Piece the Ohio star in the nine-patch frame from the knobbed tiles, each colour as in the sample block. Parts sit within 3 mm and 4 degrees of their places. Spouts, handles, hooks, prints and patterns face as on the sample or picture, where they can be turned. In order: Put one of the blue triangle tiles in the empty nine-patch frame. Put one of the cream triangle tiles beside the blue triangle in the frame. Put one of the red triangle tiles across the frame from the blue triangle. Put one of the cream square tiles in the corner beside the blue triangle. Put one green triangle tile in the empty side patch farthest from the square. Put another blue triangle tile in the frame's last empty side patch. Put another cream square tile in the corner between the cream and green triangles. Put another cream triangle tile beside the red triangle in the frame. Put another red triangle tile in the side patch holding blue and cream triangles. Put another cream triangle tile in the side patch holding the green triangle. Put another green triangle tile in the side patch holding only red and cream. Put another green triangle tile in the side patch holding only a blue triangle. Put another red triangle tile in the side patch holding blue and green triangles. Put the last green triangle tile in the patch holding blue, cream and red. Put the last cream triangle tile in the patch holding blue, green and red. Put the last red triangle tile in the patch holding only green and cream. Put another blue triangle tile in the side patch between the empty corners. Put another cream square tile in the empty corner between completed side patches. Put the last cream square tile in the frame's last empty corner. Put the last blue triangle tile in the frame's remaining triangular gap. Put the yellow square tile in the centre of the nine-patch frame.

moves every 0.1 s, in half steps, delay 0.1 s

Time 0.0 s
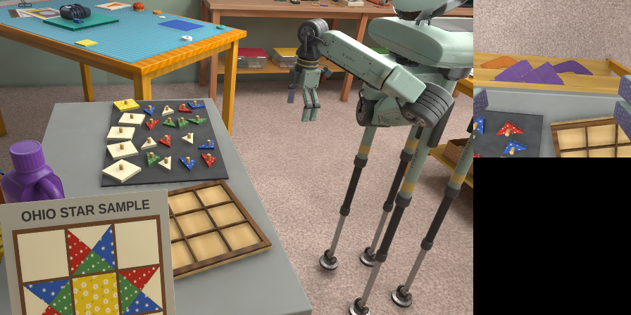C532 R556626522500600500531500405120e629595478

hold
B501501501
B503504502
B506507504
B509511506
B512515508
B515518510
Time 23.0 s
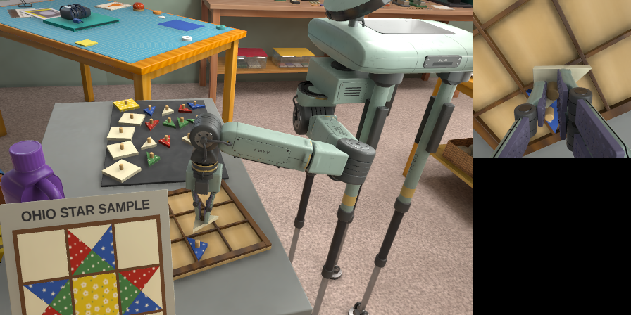C532 R491667436500600501599500487010e579622446

R531504430498534500500
R521502449498528500500
R514502470498520500500
R506500487498512500500
hold
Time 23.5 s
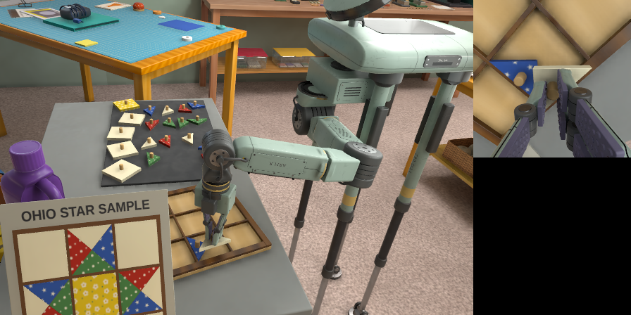C532 R496668424500600500594500466010e582624446

hold
hold
R500514500500498500500
R500526500
R500530500
R500526500
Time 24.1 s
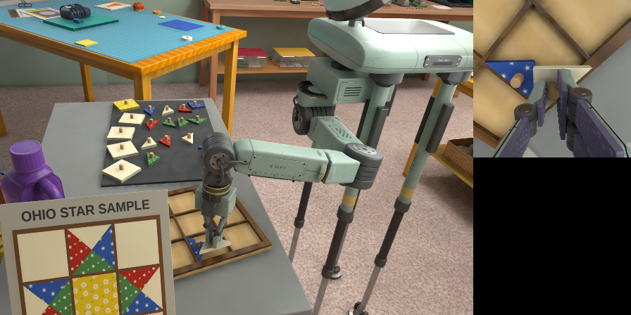C532 R496672424500600500594500466010e583626446

R500522500
R500518500
R500516500
R500510500
R500504500
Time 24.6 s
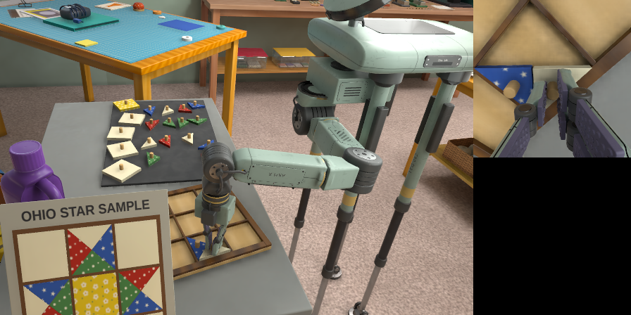C532 R496677424500600500594500466010e583628445

R500502500
hold
hold
R500498500500500500514
hold
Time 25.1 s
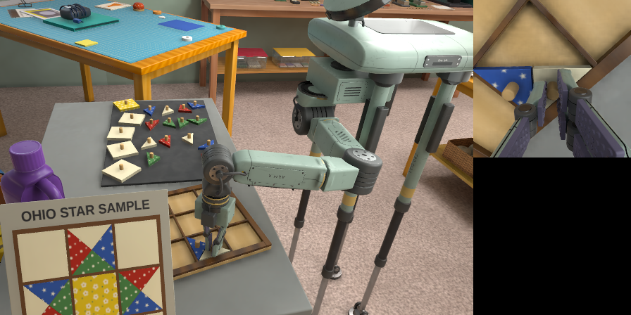C532 R496677424500600500594500466010e583628445

hold
hold
hold
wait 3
R500498500
R500490500
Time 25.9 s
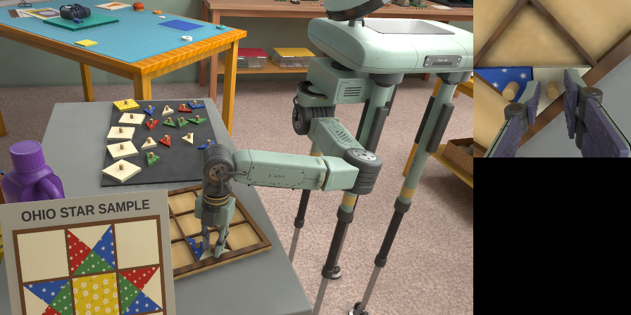C532 R496677424500600500594500466024e583628445

R500480502
R498464514
R497452530e499460506
R495456564e504448509
R493468594e504458509
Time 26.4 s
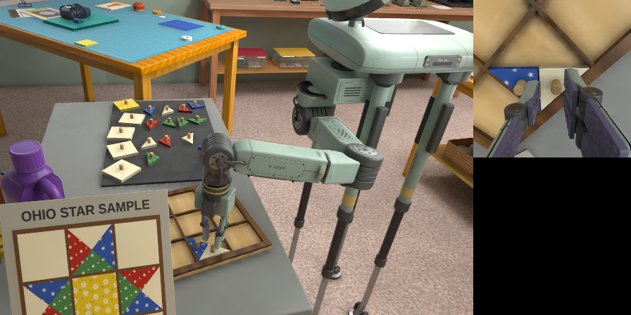C532 R496668429500600499594500466024e584620447

R490482610
R490492612
R490496614
R490496614
R490500612
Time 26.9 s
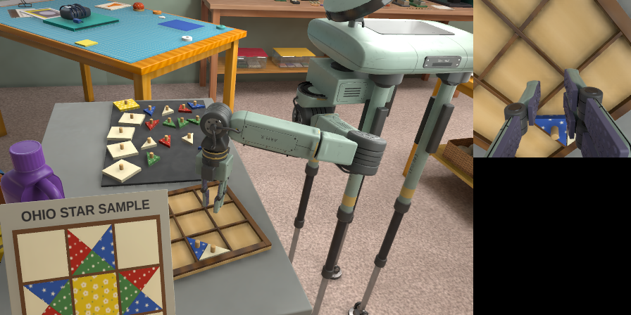C532 R493665458500600499594500466024e581615448

R490500614
R489500616
R490502614
R490504614e439494501
R489504616e428496503
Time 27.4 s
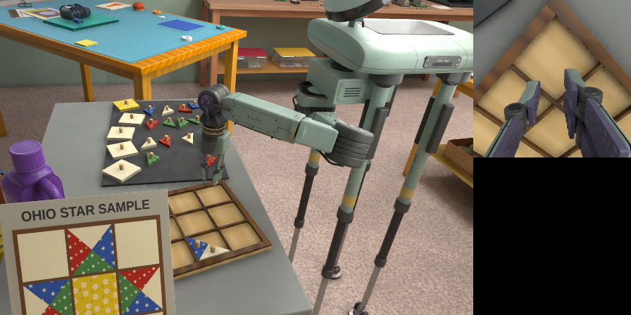C532 R491665489500600499594500466024e569611448

R489508616e423488510
R490510612
R490512614
R490514610
R490514598e416496526
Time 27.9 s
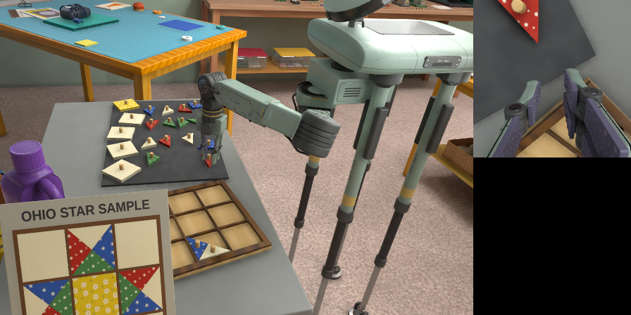C532 R488667519500600499594500466024e546606454

R492512580e427506523
R494510554
R498506534
R499502516
R499500504502500500500
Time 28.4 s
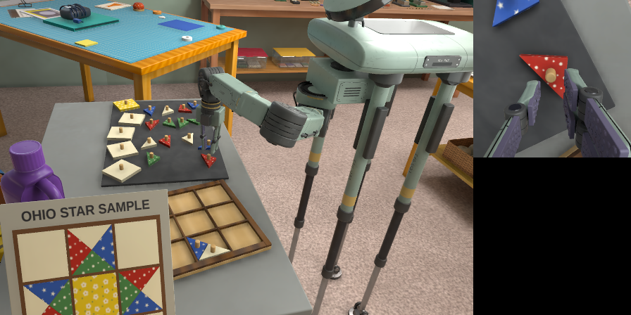C532 R487670535500600499594500466024e534606459

hold
hold
R500514500
R498530500
R498536500
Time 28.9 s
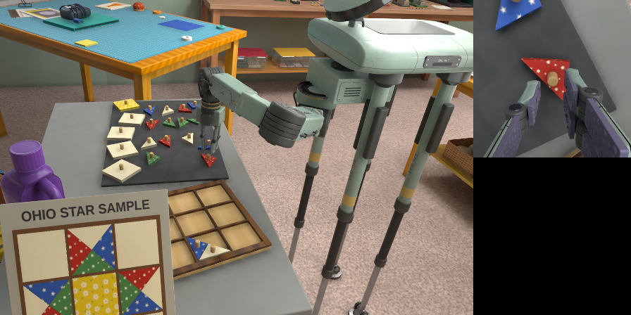C532 R487672536500600500594500466024e533607458

R500532500500500500476
R500524500
R500516500
hold
hold
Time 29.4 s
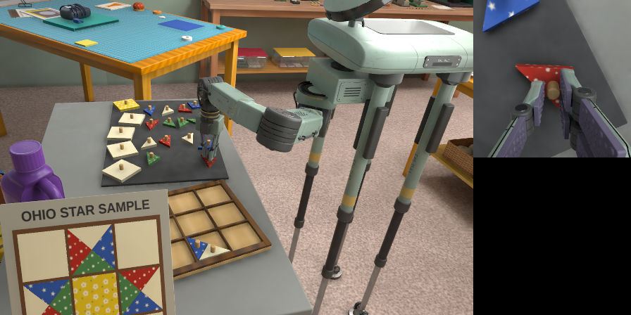C532 R486678535500600500594500466011e532610458

hold
hold
R500492500
R500480498
R497462491
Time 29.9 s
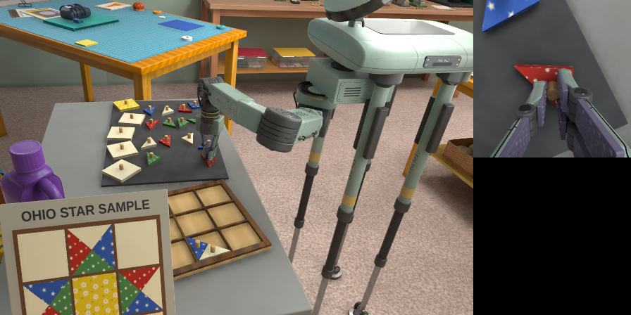C532 R486677536500600500594500466010e533609458

R492450478
R483454450500498500500
R474466420
R468480405500498500500
R467490403500498500500
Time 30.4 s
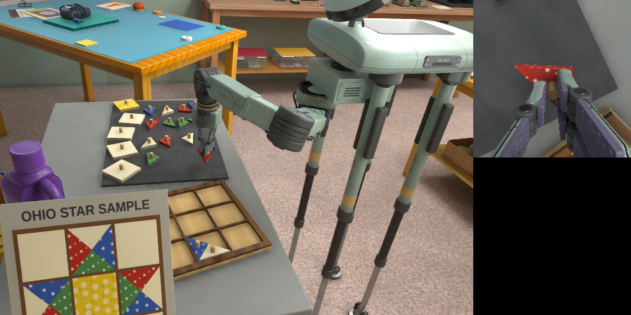C532 R482667522500600501594500467010e543609454

R467498401498496500500
R467500401
R467502401
R467504401498498502500
R467506401498496500500
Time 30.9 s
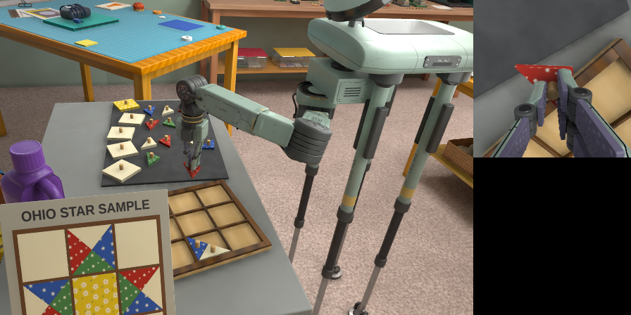C532 R473666496500600501595500469010e551614450

R468506405
R471506413500498502500
R476506431498496502500
R484506454
R489504470
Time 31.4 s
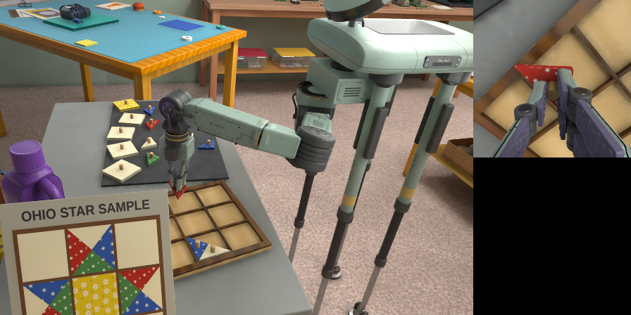C532 R466668474500600500596500472010e552616449

R495502485
hold
hold
R500514502
R500526500
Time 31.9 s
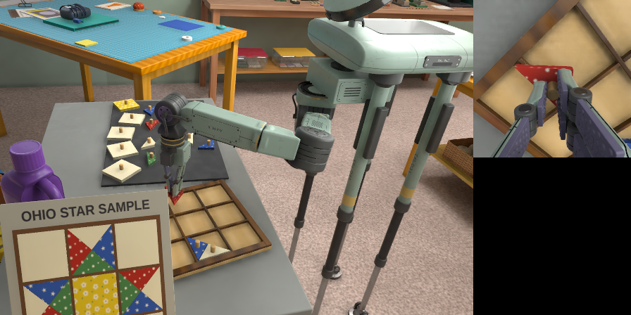C532 R465668471500600500596500472010e552617449

R500530500
R500526500
R500522500
R500520500
R500516500
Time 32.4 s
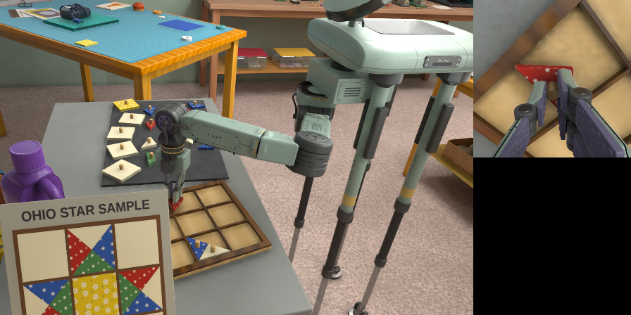C532 R465675471500600500596500472010e552620448

R500510500
hold
hold
hold
R500500500502500500514
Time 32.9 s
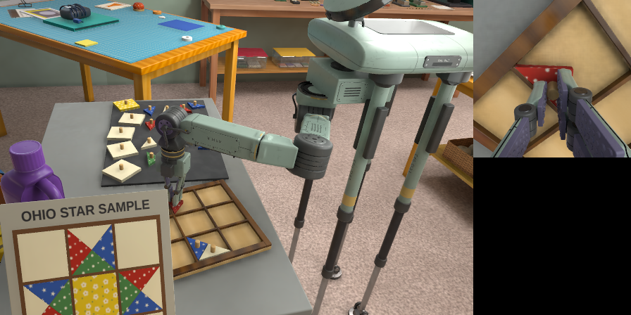C532 R465677471500600500596500472010e552621448

hold
hold
hold
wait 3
R500498500
R500494500
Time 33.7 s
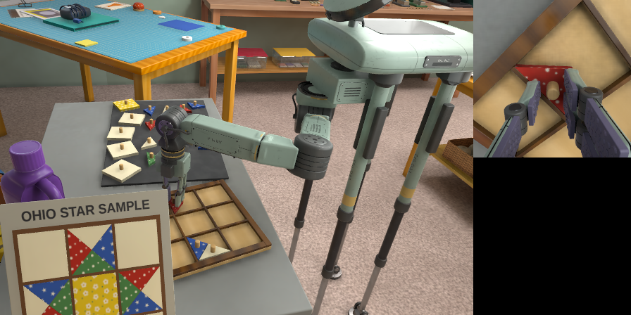C532 R465677471500600501596500472024e552621448

R500488500
R498474502
R493456507
R476450520
R450458540
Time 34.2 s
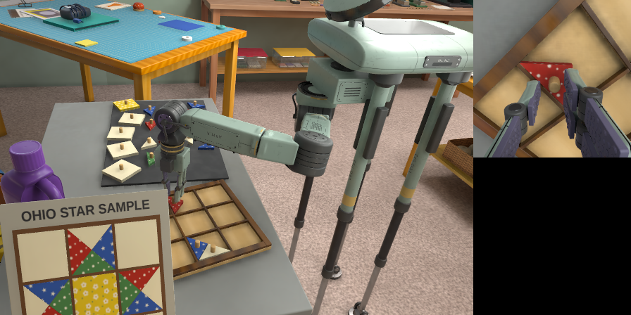C532 R464670472500600501596500472024e550617449

R431474557
R424486563
R425494564
R424498563
R423502565
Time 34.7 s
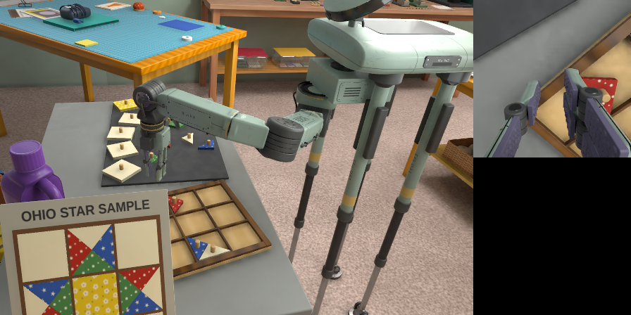C532 R445665487501600501596500472024e527615459

R424506563
R424510563
R424514561
R429516558
R442518549
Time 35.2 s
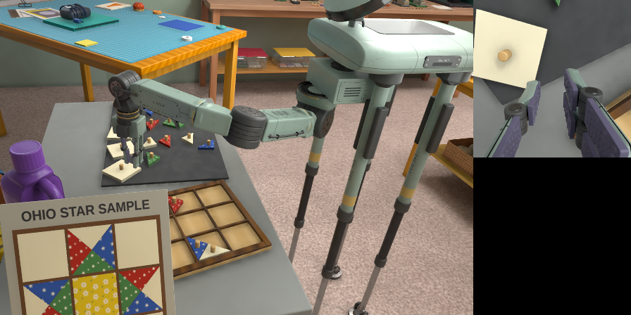C532 R425667504501600501596499472024e507617475

R457514535
R472510521
R483508513
hold
hold
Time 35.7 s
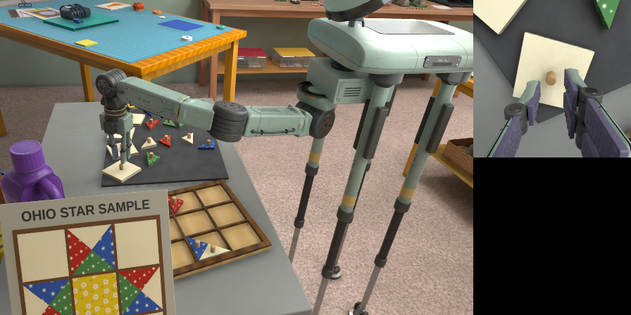C532 R416670512500600501596500472024e501618482

hold
hold
R500514500
R500528500
R498534500
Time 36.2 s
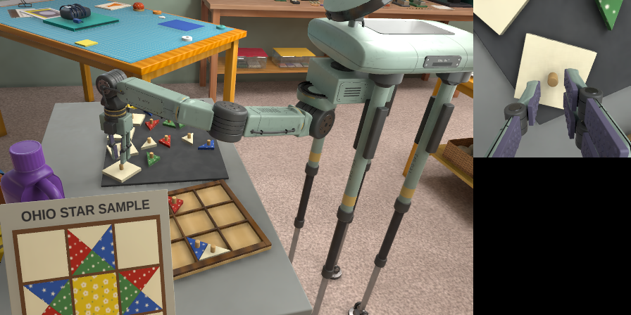C532 R416672512500600501596500472024e501620481

R498532500498500500476
R500526500
R502516500
R500508500
hold
